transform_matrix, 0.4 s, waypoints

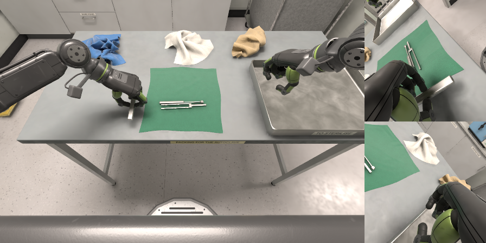R 456 -266 942, 1 0 -100, 91 42 1, 16, tips 17 25 106, 17 69 108, 6 43 74, -10 41 66, -21 40 59. L 449 160 850, 0 -1 -100, -1 100 -1, 6, tips 18 -30 106, 19 -57 108, 7 -45 63, -11 -42 56, -22 -42 51. Base. Head 0 58. Camera 91 -1 1326, 53 0 -85, 0 -100 0
right matrix: -0.417 0.909 0.014 0.456 0.909 0.417 0.000 -0.266 -0.005 0.013 -1.000 0.942; gripper: 0.016; thumb: 0.017 0.025 0.106; index: 0.017 0.069 0.108; middle: 0.006 0.043 0.074; ring: -0.010 0.041 0.066; little: -0.021 0.040 0.059
left matrix: -1.000 -0.014 -0.001 0.449 -0.014 1.000 -0.006 0.160 0.002 -0.006 -1.000 0.850; gripper: 0.006; thumb: 0.018 -0.030 0.106; index: 0.019 -0.057 0.108; middle: 0.007 -0.045 0.063; ring: -0.011 -0.042 0.056; little: -0.022 -0.042 0.051
base: 0.000 0.000 0.000
head: -0.002 1.013

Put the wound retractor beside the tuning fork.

right matrix: -0.417 0.909 0.014 0.456 0.909 0.417 0.001 -0.266 -0.005 0.013 -1.000 0.942; gripper: 0.017; thumb: 0.017 0.024 0.107; index: 0.017 0.070 0.107
left matrix: -0.885 -0.466 0.001 0.455 -0.466 0.885 -0.008 0.108 0.002 -0.007 -1.000 0.867; gripper: 0.000; thumb: 0.017 -0.033 0.104; index: 0.020 -0.051 0.105
